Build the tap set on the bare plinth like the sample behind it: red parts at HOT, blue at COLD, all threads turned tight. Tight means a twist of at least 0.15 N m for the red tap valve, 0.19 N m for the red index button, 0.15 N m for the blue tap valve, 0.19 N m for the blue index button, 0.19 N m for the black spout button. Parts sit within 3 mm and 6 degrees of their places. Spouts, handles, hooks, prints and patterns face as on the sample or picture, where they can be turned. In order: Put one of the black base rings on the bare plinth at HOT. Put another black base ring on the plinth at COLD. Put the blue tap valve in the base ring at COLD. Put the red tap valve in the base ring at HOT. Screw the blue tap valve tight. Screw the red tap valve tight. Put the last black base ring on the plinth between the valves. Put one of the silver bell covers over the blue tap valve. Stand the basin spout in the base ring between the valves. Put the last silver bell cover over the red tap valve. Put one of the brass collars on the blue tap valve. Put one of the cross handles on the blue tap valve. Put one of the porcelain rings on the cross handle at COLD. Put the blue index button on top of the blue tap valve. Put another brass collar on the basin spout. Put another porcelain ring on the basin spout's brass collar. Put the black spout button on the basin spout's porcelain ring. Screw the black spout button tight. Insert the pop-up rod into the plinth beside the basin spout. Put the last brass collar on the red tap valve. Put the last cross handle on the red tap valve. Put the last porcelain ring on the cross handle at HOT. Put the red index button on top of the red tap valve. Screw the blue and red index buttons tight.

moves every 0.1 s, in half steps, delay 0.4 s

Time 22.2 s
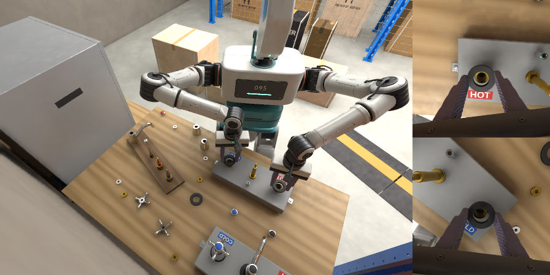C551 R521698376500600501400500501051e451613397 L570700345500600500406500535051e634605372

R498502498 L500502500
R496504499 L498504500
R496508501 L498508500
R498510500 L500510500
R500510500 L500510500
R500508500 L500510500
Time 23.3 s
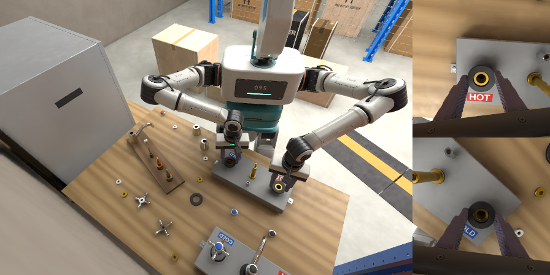C551 R521701376500600500400500501051e451615396 L570703345500600500406500535051e633606372

L500500500
hold
R500498500 L500502500
R500494500 L500504502
R500492500 L500508502
R500492500 L500510500
R500494500 L500510500
L500510500
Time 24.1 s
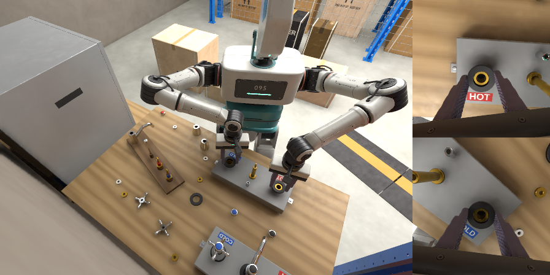C551 R521701376500600500400500501051e451614396 L570702345500600500406500535051e633606372

L500512500498500500490
R500500500 L500512500
L500508500500500500525
L500504500
hold
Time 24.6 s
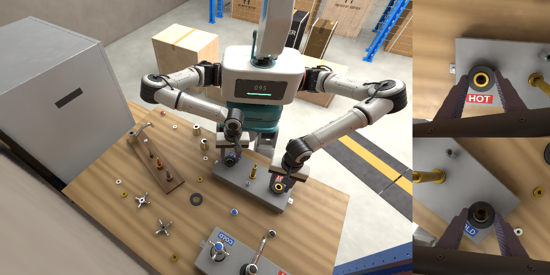C551 R521700376500600500400500501051e451614396 L570705345500600500406500535051e633607371

hold
hold
hold
hold
R500500500498500500500
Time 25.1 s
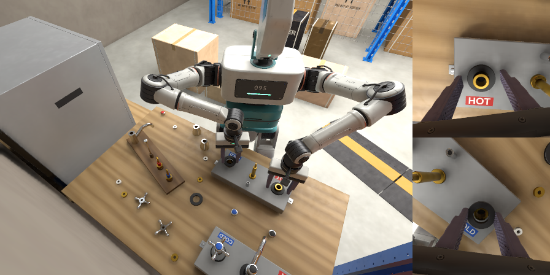C551 R521700376500600500400500501051e451614396 L570707345500600500406500535076e633608371

R502500500494500501500
R502502500492500499500
R500506500
R498510502
R500512500
R500512500
R500510500
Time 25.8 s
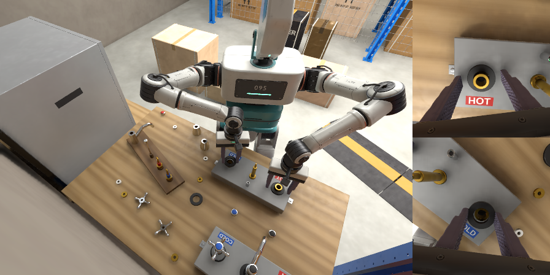C551 R521700376500600496400500501051e451614396 L570707345500600500406500535076e633608371

R500510500
R500512500
R500512500
R500512500
R500512500
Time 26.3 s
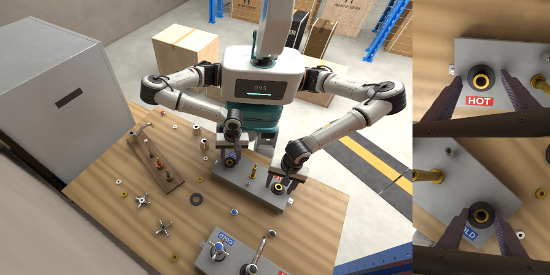C551 R521703376500600496400500501051e451615396 L570707345500600500406500535076e633608371

R500510500
R500508500500500500525
hold
hold
hold
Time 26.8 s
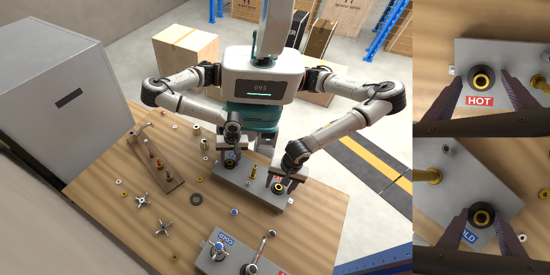C551 R521706376500600496400500501051e451617395 L570707345500600500406500535076e633608371

hold
R500500500
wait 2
R500486500
R498470500500500500470
R490456497
R477450495e481474527
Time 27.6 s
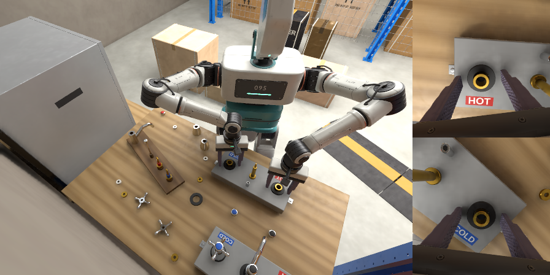C551 R521707376500600496400500501076e451617395 L570707345500600500406500535076e633608371

R448454488500498500500
R421464484500496502500
R405476480502494502500 L500500500
R400480478502492502500
R398482479502490502500e448516563
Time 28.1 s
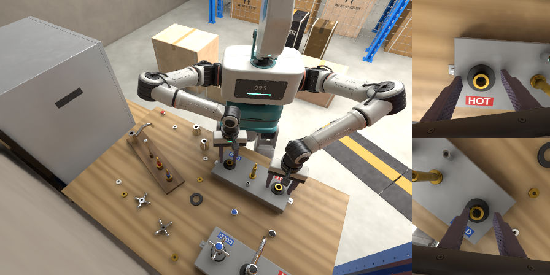C551 R518697375500600496400500501046e449613398 L570707345500600500406500535076e633608371

R397484479502490502500e457514560
R399484479502490502500e464518553
R399484479500492502500e470518548
R399484479500492502500e477514541
R399484479502492502500
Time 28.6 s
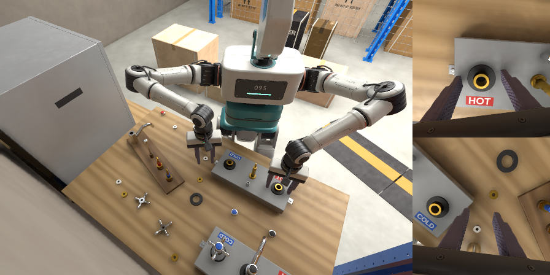C551 R488690369501600498400501493046e430617418 L570707345500600500406500535076e633608371

R405492480502492502500
R415502483
R442512487
R471518494
R490514497
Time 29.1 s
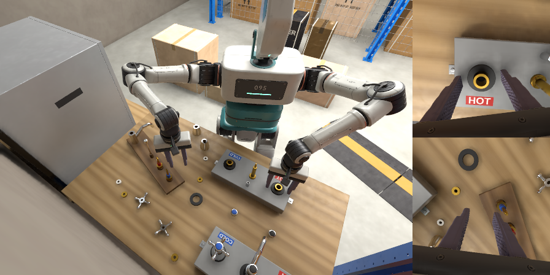C551 R461686363501600500401501485046e424622429 L570707345500600500406500535076e633608371

R498504498498500502500
hold
R500500500
R500502500
R498512500
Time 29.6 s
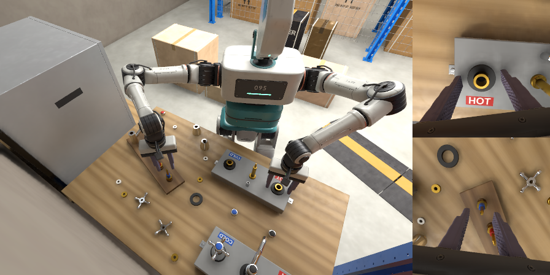C551 R453689362500600500401500484046e423624431 L570707345500600500406500535076e633608371

R498526502
R498550502500502500500
R500568500
R500572500e499512496
R500564500500500500500
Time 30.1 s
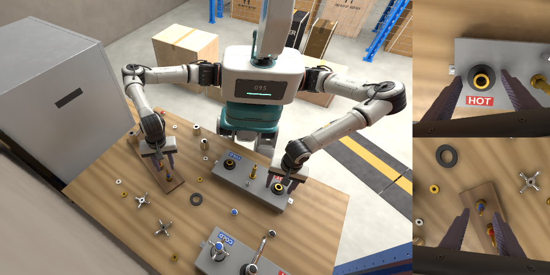C551 R453691362500600499401500484046e423625431 L570707345500600500406500535076e633607371

R500544500
R500528500500500500471
R500512500
hold
R500500500
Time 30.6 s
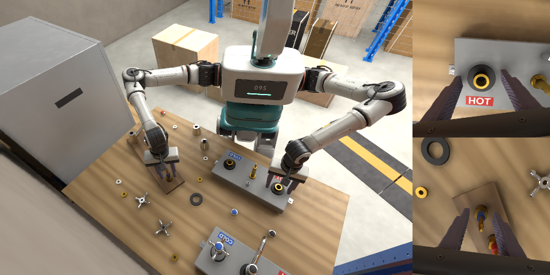C551 R453708362500600500401500485046e423629430 L570707345500600500406500535076e633608371

hold
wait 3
R500486500
R500470500
R504454499
R512446502
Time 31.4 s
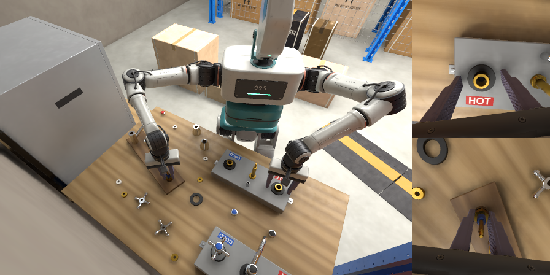C551 R452710362500600500401500485025e423630430 L570707345500600500406500535076e633608371

R541452509
R572464513
R593478518e516476470
R603486521e522470463
R605490521
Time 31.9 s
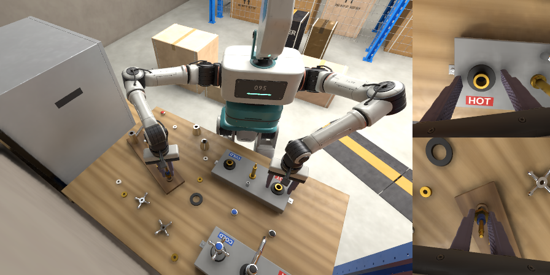C551 R454702362500600500401500485025e422628430 L570707345500600500406500535076e633608371

R607492521
R605492521
R605492521
R607492521e551472441
R605494521e559470440
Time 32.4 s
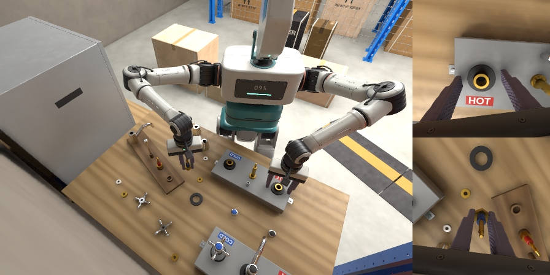C551 R481695367499600500401499485025e429620419 L570707345500600500406500535076e633608371

R601498521e563474444
R591508519
R562516512
R531520506
R510514503
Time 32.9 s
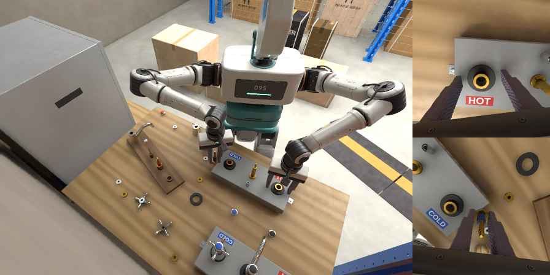C551 R510694373499600499401499485025e445613402 L570706345500600500406500535076e633607371

hold
R500500498
hold
hold
hold
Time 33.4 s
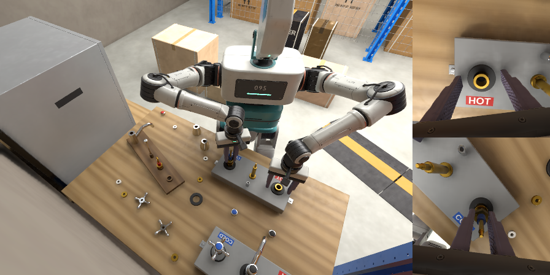C551 R521697376500600500401500485025e451613396 L570707345500600500406500535076e633608371

R500500500
R500504500
R500506500
R500508500
R500508500
R500510500
R500500500
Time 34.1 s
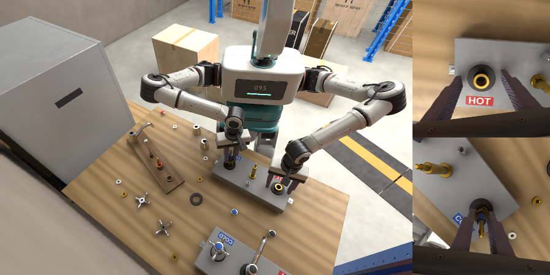C551 R521698375500600500401500485025e451614396 L570707345500600500406500535076e633608371

hold
hold
hold
hold
hold
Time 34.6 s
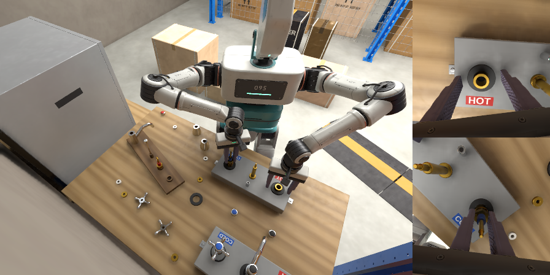C551 R521698375500600499401500485025e451614396 L570707345500600500406500535076e633608371

R500496502
R500492502
R500490500
R500492498
hold
R500498500
hold
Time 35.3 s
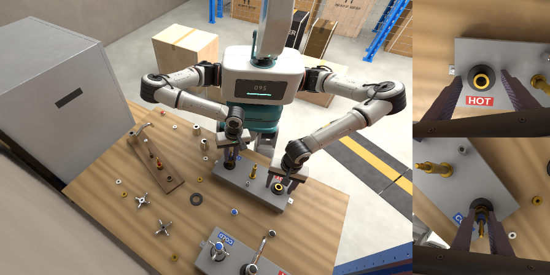C551 R521697376500600500401500485025e451614396 L570707345500600500406500535076e633608371

hold
R498502500
R498504502
R500506502
R500508500
R500510500
R500510500
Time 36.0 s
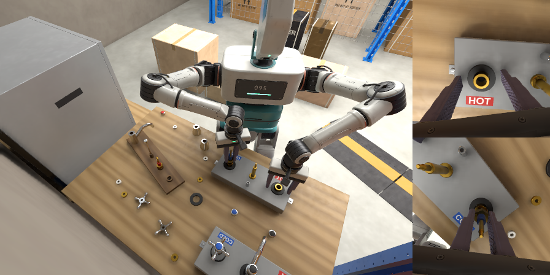C551 R521697376500600500401500485025e451613396 L570707345500600500406500535076e633608371

R500510500
R500510500
R500506500
R500500500500500500500
hold
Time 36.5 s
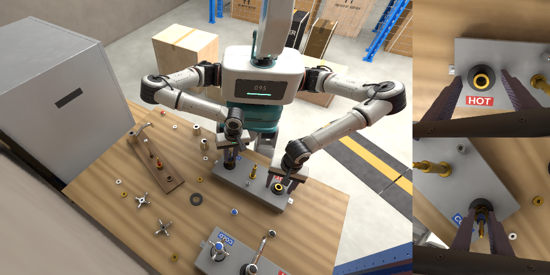C551 R521700376500600500401500485025e451614396 L570707345500600500406500535076e633608371

hold
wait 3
R500500500500538500500
R500502500500578500500
R500502500500598500500e506484503
R500502500500606500500
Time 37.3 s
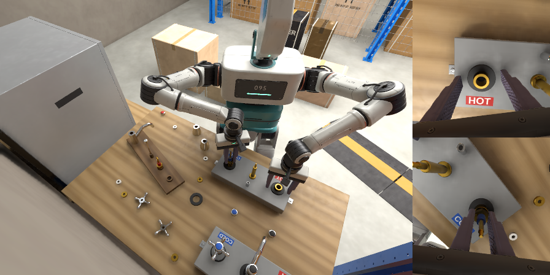C551 R521700376500600500401500485025e451615396 L570707345500600500406500535076e633608371

R500502500500610500500
R500502500500610500500e508480503
R500502500500610500500
R500502500500610500500
R500502500502612500500e509478505
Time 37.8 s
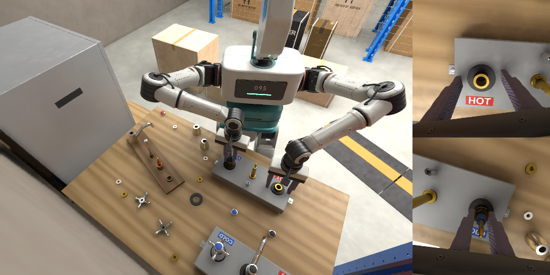C551 R521700376500600500420500559025e452612397 L570707345500600500406500535076e633608371

R500502500502612500500
R500502500500610500500
R500502500500610500500e513476506
R500502500500610500500
R500502500500612500500
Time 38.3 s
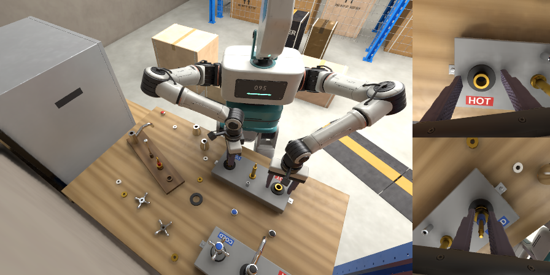C551 R521700376500600500500500600025e454607397 L570707345500600500406500535076e633608371

R500502500500612500500e517474508
R500502500500610500500
R500502500500610500500e521470509
R500502500500610500500
R500502500502610500500
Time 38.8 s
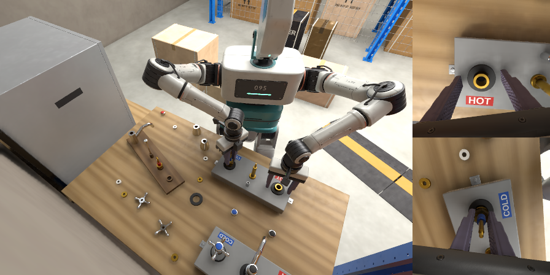C551 R521700376500600500591500541025e459599400 L570707345500600500406500535076e633608371

R500502500500612500500
R500502500500612500500e515484506
R500502500500608500500
R500502500500600500500
R500502500502588500513
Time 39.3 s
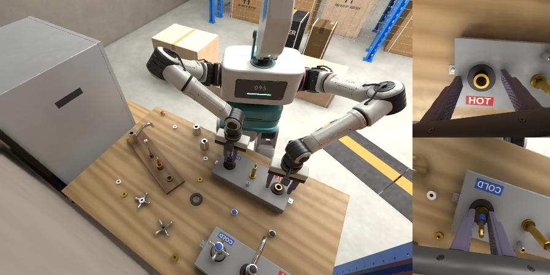C551 R521700376500600500587500451025e463593402 L570706345500600500406500535076e633608371

R500502500502554500500
R500502500500520500500
hold
hold
hold
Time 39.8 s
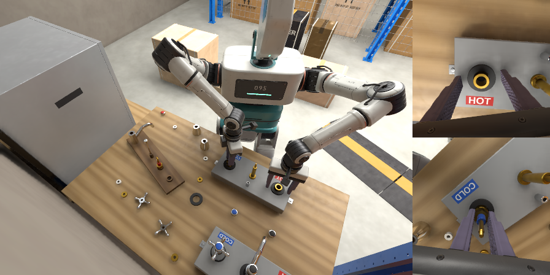C551 R521700376500600500505500400025e469586404 L570707345500600500406500535076e633608371

hold
hold
hold
R500500500500464500500
R500500500500426500500
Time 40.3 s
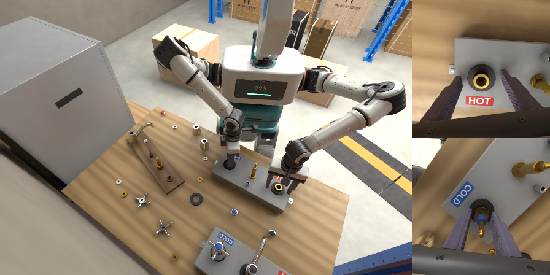C551 R521700376500600500500500400038e470586405 L570707345500600500406500535076e633608371

R500500498500406500500
R500500498500396500500
R500500500500390500500
R500500500500390498500
R500500500500390498500e479526493
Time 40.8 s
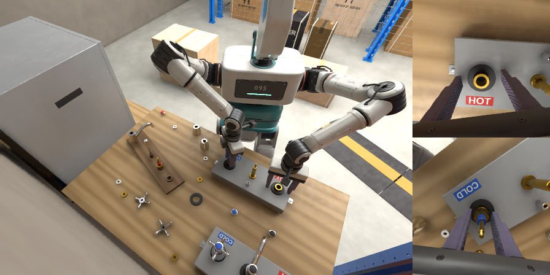C551 R521700376500600500545500410038e465591403 L570707345500600500406500535076e633608371

R500500500498390500500
R500500502498400500500
R500498502500416500500
R500488500500450500500
R500470498
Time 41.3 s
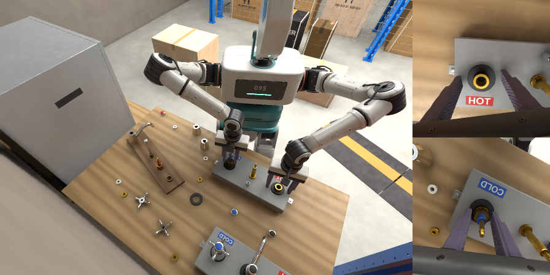C551 R521700376500600500598500482038e460598400 L570707345500600500406500535076e633608371

R500444500
R500424500500500500508
R496422501e492470529
R490432499e490474530
R464454501502496500500
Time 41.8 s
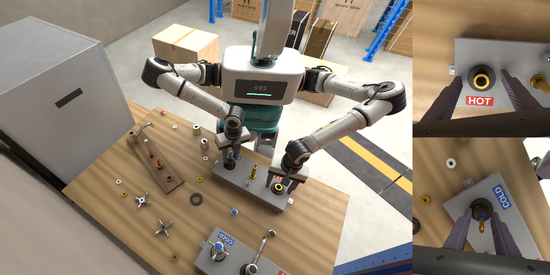C551 R521696376500600500595500532038e456601400 L570707345500600500406500535076e633608371

R436476502502490500500
R413494501500482500500
R405504502498472500500
R407508502500466502500
R407510502500466502500e446538551
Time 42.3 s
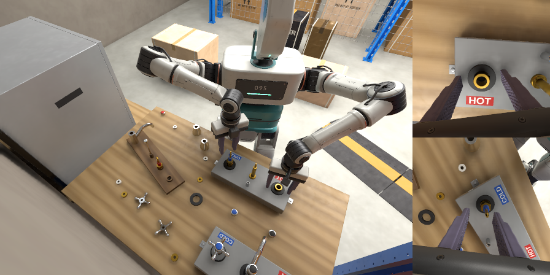C551 R514678376500600500593499536046e448597411 L570707345500600500406500535076e633608371

R409510499500466502500e450538555
R409508501500464502500e456542552
R409508501500464502500e460542553
R409510501500464502500
R409510501500464502500
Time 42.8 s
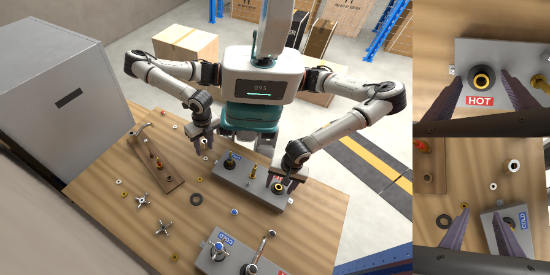C551 R491680376501600500581499559046e433606422 L570707345500600500406500535076e633608371

R407510502500466502500
R407508500500466502500
R407510500498466500500
R409518501498474500500
R418524502500484502500
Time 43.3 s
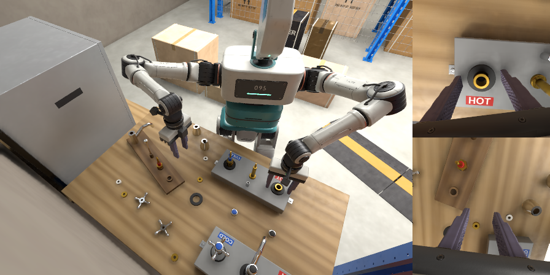C551 R463683377500600500554500584046e422621439 L570707345500600500406500535076e633608371

R444526501
R472524500500498502500
R492516499
hold
hold
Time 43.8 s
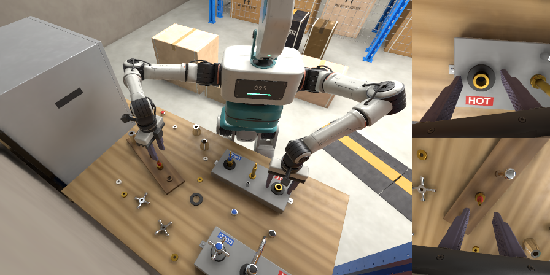C551 R442687377501600500537500593046e419629448 L570706345500600500406500535076e633608371

hold
hold
R498510500
R498526500500498500500
R500550502
R500570500
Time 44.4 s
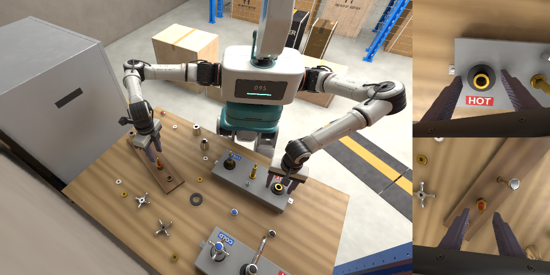C551 R440690377500600500536500593046e418630449 L570707345500600500406500535076e633608371

R500574500
R500564500
R500544500
R500526500500498500471
R500512500
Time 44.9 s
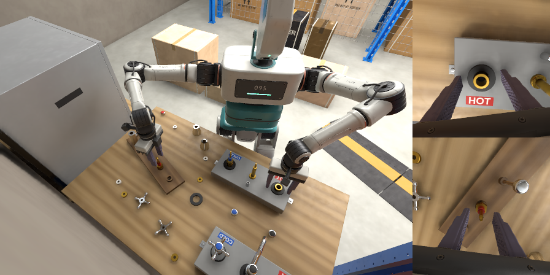C551 R440700377500600500535500594046e418633449 L570707345500600500406500535076e633608371

hold
R500500500498502500500
hold
R500498500500500500500
hold
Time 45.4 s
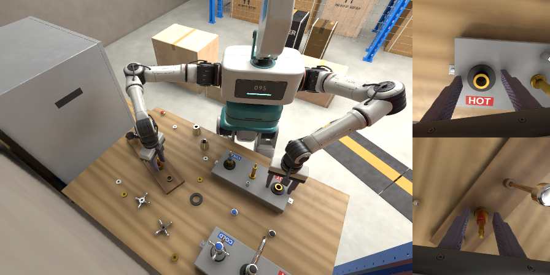C551 R440711377500600500535500594046e418634449 L570707345500600500406500535076e633608371

hold
hold
R500486500500500500490 L500488500
R500470500 L502474500
R504452499 L511462505
R514444496 L523458509
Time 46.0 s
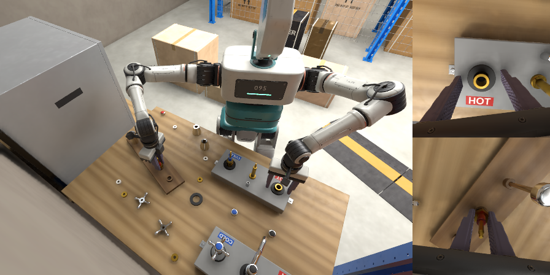C551 R440711377500600500535500594025e418634449 L570707345500600500406500535076e633608371

R541446489500496500500 L551466518
R570456483500490500500 L576482527e571488537
R592466478502482500500 L591494533e590506541
R600474475500474500500 L593500535e598526544
R596480476500468500500 L595504534e599542548
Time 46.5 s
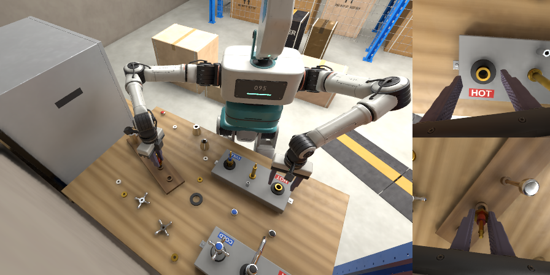C551 R441701377500600500535500594025e418633449 L572699346500600500406500535076e637605373

R588482479500464498500 L595502534e596550556
R584482479500464498500 L595502534e591556563
R582484480500464498500 L595502532e586560572
R582482480500464498500 L591504531e572554576
R580482480500464500500 L580502528e555552570
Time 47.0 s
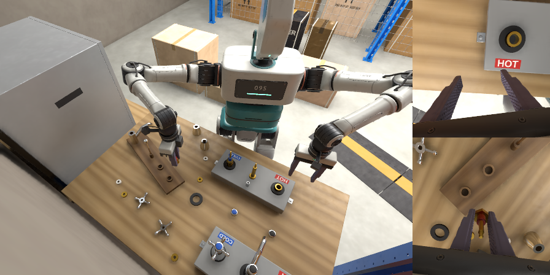C551 R467692370499600500513500599025e424622430 L598697355500600499406500535076e667611389

R582482480500462500500 L557500521e539544554
R582484480500462498500 L536502514
R580484480500464498500 L519502506
R580484478500464498500
R582482480498464500500 L500500500500500500500
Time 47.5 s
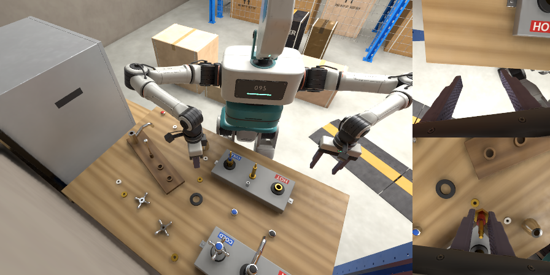C551 R489687365499600500478500598025e435614413 L622697364499600499406500535076e685627408

R582482480498464500500
R580482480500464498500
R580484480500464498500
R580484480500464500500e568490463
R582484480498462500500e572488467
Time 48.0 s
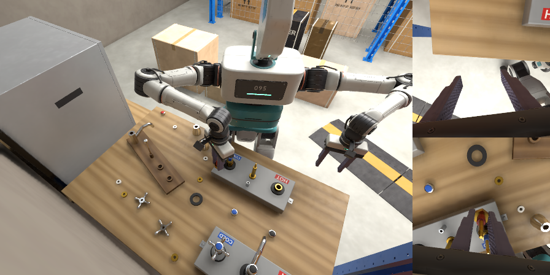C551 R512683359499600500446500584025e450611398 L625698365500600500406500535076e686628410

R582484478498462498500
R582490480500464498500
R580504480500464498500
R582520480498464500500
R586538477498468500500
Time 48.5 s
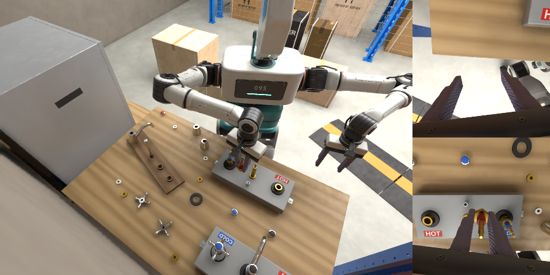C551 R532679354499600500422499563025e466609390 L625698365500600500406500535076e686628410

R588550477500472498500
R580560480500478498500
R566562484498488498500
R543552489498494498500
R521536493
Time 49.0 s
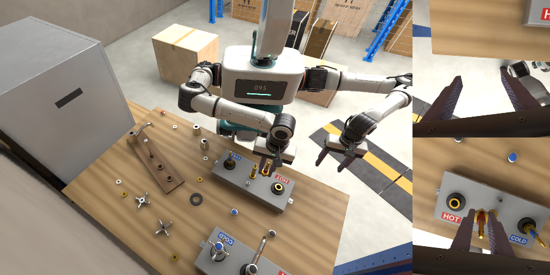C551 R554682349499600501406499534025e488614382 L625698365500600500406500535076e686628410

R505518495
hold
hold
hold
hold
